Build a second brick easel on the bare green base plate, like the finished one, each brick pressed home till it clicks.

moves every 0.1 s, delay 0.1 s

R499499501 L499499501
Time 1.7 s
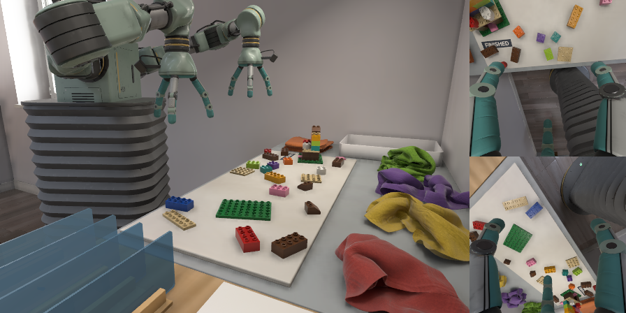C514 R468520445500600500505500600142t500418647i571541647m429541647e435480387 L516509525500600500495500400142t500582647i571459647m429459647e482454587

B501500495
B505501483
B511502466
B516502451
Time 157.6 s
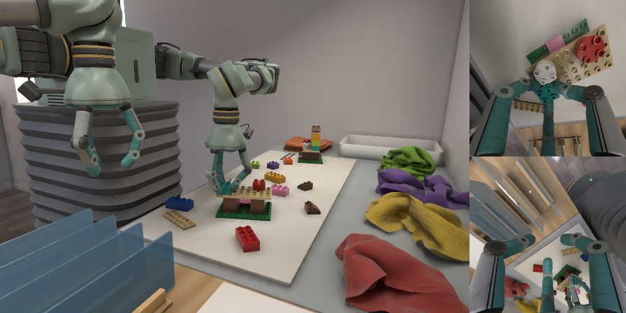C514 R449532373500600500513500599047t500469646i528516646m473516647e394484332 L497559423498600500599502485029t500519644i521489645m479490646e523496488

L499497502t500503500i502499500m498498500
L499493502t500504500i502498500m498498500
L499487503499501500500t500506501i503497500m497497500
L502482507499504500500t500506502m496496501
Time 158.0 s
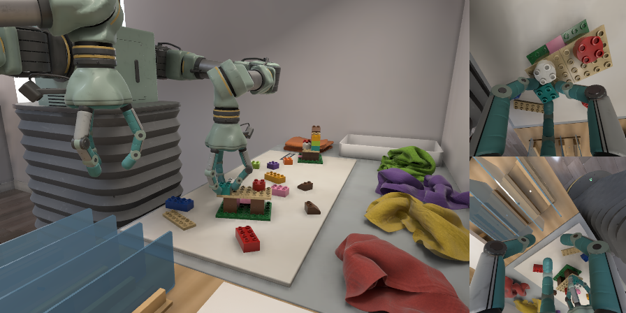C514 R450532373500600500513500599047t500469646i528516646m473516647e394484332 L497558423498600500599502486036t500523644i524488646m476488646e523495489

L505481513500508500500t500506502i503498501
L509486524500515500500i502498501
L514492535499522500500t500503501
L518497545499529500500
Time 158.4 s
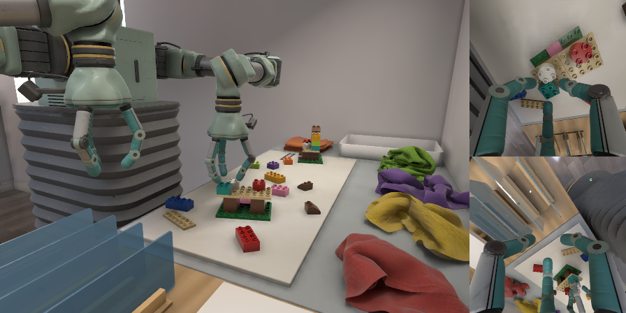C514 R449532373500600500513500599047t500469646i528516646m473516647e394484332 L499552428498600500596502473045t500530646i527485647m473484647e526490496

L520499550499533500500
L521500552500535500500
L520500552500535500500
L521500552500535499500
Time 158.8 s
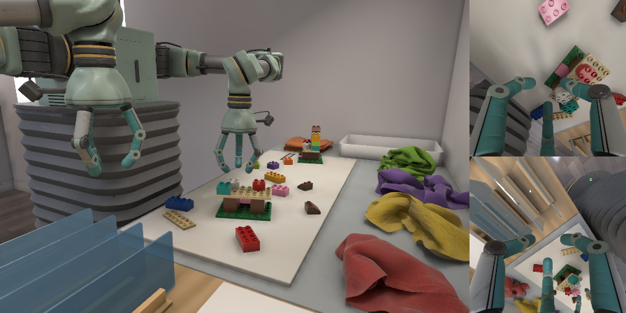C514 R450532373500600500513500599047t500469646i528516646m473516647e394484332 L506552446498600500578502437047t500531647i527485647m472484647e529485515

L521501552499535500500
L521503552499535500500
L521504552499535500500
L521505552500535499500
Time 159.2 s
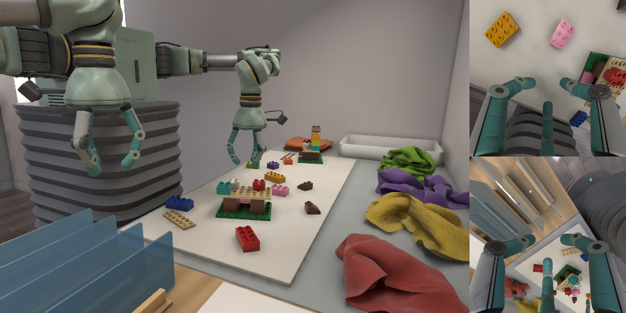C514 R450532373500600500513500599047t500469646i528516646m473516647e394484332 L514553464498600500544501410047t500531647i527485647m472484647e528482535

L521506552500535499500
L521507552500535499500
L520508552500535500500
L520509552500535500500
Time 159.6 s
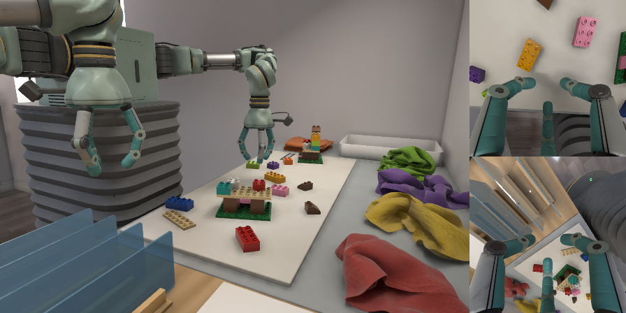C514 R450532373500600500513500599047t500469646i528516646m473516647e394484332 L522556483499600500501500400047t500531647i527485647m472484647e523479554

L520510551500534499500
L521510550500534499500
L520511549500533499500
L518511544500531500500
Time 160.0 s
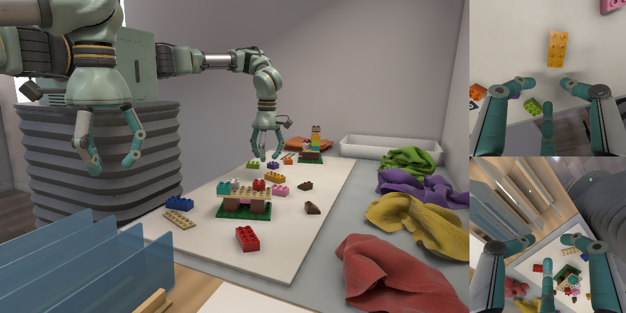C514 R450531373500600500513500599047t500469646i528516646m473516647e394484332 L530560501499600500460500408047t500531647i527485647m472484647e515480569

L515510539500527500500
L512508532500522499500
L510506525500518499500
L507504517500512499500
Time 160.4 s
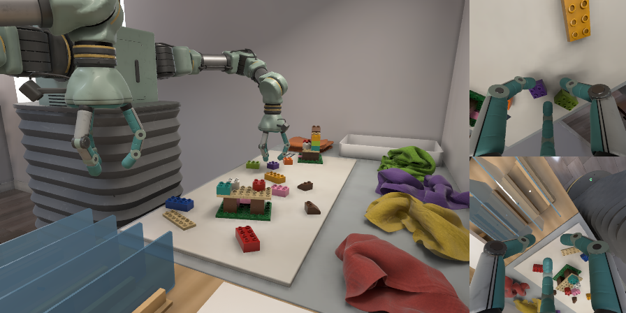C514 R450531373500600500513500599047t500469646i528516646m473516647e394484332 L535564515500600500433500426047t500531647i527485647m472484647e509481577

L504502511500508500500
hold
hold
hold
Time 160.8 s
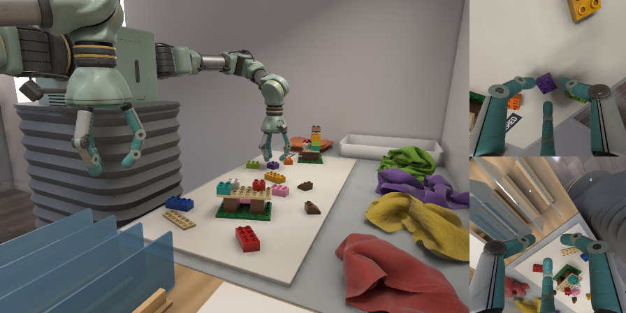C514 R450531373500600500513500599047t500469646i528516646m473516647e394484332 L537565519500600500426500433047t500531647i527485647m472484647e508481578

hold
hold
hold
L499499499
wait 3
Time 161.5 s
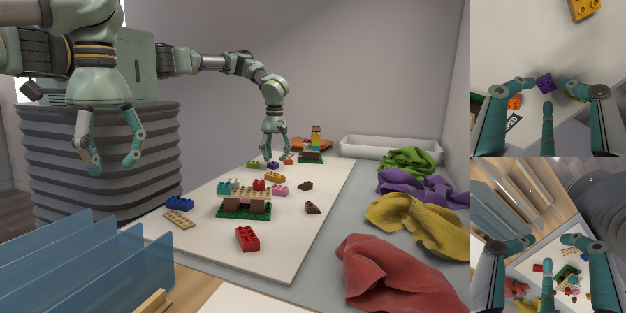C514 R450531373500600500513500599047t500469646i528516646m473516647e394484332 L537565519500600500426500433047t500531647i527485647m472484647e508481578

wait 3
L498501500
L498504500
L498509500501501499500
L499511501
L499511501
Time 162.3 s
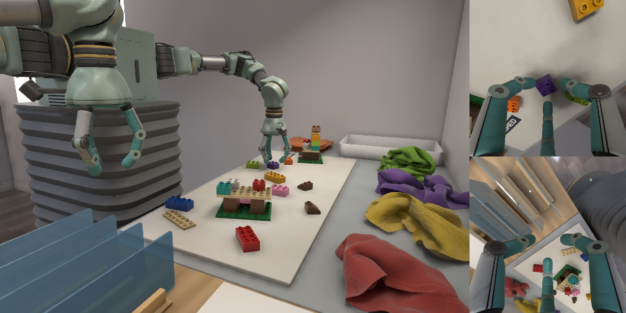C514 R450531373500600500513500599047t500469646i528516646m473516647e394484332 L537568519500600501425501433047t500531647i527485647m472484647e509482577

L499508501
L499505500
hold
hold
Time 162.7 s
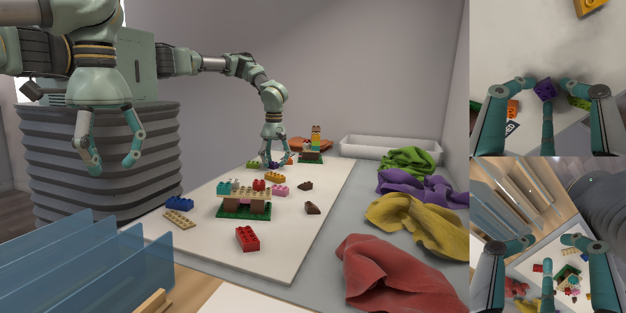C514 R450531373500600500513500599047t500469646i528516646m473516647e394484332 L537571519500600501425501433047t500531647i527485647m472484647e509483577

hold
Lt500496500i496502500m504502500
Lt500495500m505503500
Lt500495500i496503500
Lt500495500i496503500m505503500
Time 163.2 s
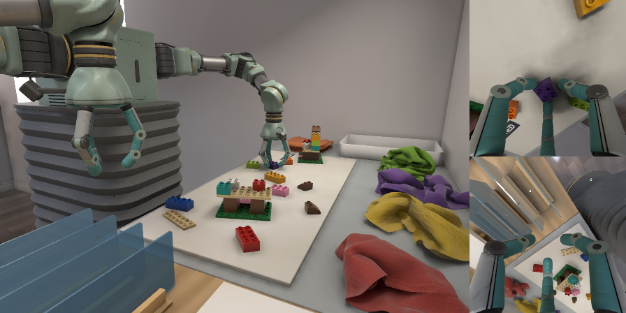C514 R450531373500600500513500599047t500469646i528516646m473516647e394484332 L537571519500600501425501433038t500526647i524486647m476487647e509483577

Lt500495500i496503500m505503500
Lt500499499i498501499m503501499
Lt500496498i492504496m509504496
Lt500491496i485508493m515508493
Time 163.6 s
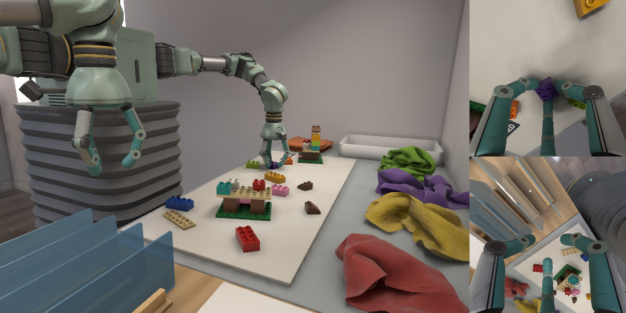C514 R450531373500600500513500599047t500469646i528516646m473516647e394484332 L537571519500600501425501433032t500523646i522489646m478488647e509483577

Lt500487494i480510490m519510490
Lt500488494i480509490m520510489
L498498500i480509490
L498494498500501500500t500489495
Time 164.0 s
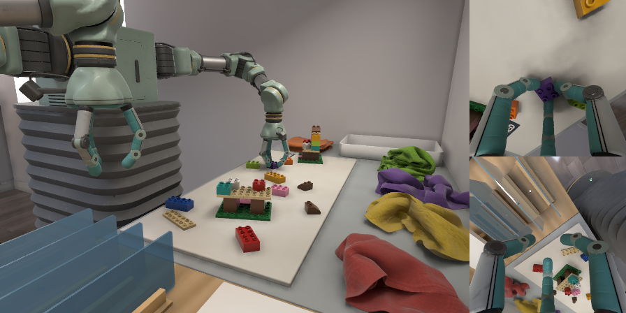C514 R450531373500600500513500599047t500469646i528516646m473516647e394484332 L537571519500600501425501433028t500520644i521490646m479490646e509483577

L498490493500502500500
L497486483500504500500m520509490
L494484472500507500500e515490479
L492482459500510500500
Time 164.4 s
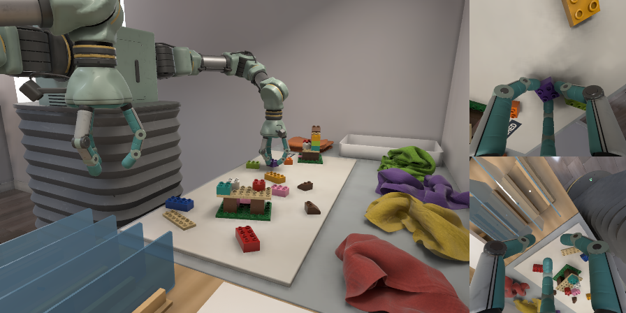C514 R450531373500600500513500599047t500469646i528516646m473516647e394484332 L536567514500600501422501437028t500520644i521490646m480490646e511481574

L490480449500513500500
L488480442500515500500
R499499500 L488481439500516500500
L488482439499515500500
